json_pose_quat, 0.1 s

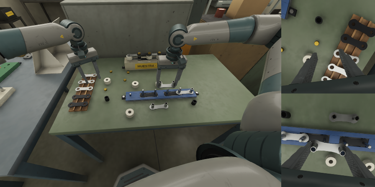R 500 -331 101, 0 -1 -100, 34 94 -1, 92. L 683 60 108, 0 0 -100, -26 97 0, 63. Camera 130 -29 533, 61 -24 -75, -36 -93 0
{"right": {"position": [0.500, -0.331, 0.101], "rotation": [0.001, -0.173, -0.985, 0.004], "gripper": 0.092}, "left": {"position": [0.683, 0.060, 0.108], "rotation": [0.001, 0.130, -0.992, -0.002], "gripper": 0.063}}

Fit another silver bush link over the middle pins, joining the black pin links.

{"right": {"position": [0.501, -0.307, 0.092], "rotation": [0.001, -0.151, -0.989, 0.000], "gripper": 0.080}, "left": {"position": [0.683, 0.059, 0.109], "rotation": [0.001, 0.129, -0.992, -0.002]}}
